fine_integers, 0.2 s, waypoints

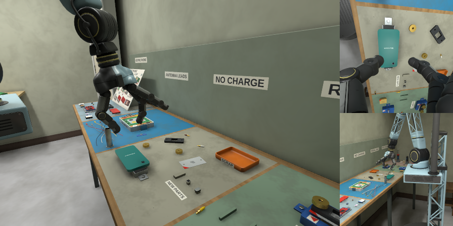R 401 -257 137, 18 -4 -98, 96 -20 19, 54, tips 0 -40 176, 30 125 157, 0 37 178, -30 125 157. Camera 137 -743 316, 65 71 -28, 73 -68 -4
40075,-25735,13692,23208,18817,1691,5405,0,-4011,17594,3034,12485,15664,0,3724,17817,-3034,12491,15659

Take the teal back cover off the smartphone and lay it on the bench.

39846,-26356,10477,24111,19535,2348,5345,0,-4005,17561,3034,12531,15661,0,3741,17854,-3034,12534,15658
